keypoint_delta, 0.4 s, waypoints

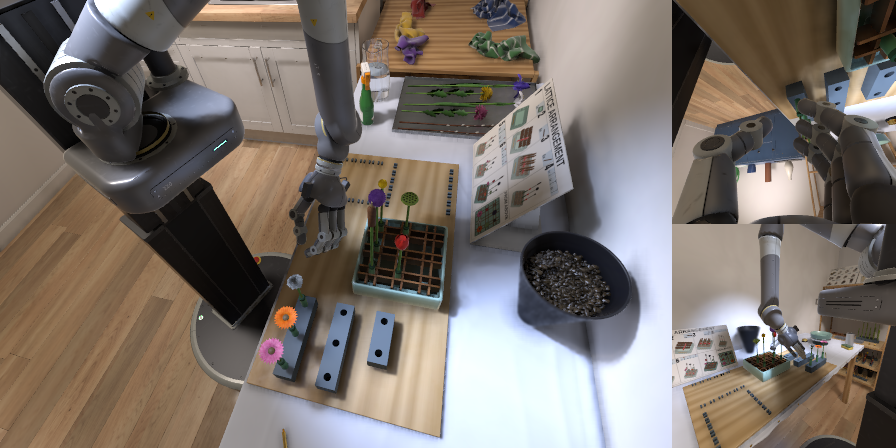R -128 670 443, -32 78 -54, 77 -11 -62, 31, tips 0 -28 176, 30 26 178, 0 26 178, -30 26 178. Base. Camera 835, -8 80 59, 100 10 0

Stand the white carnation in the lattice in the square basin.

R515549443496495493505494491t500500500i500500500m500500500r500499500 B500500500
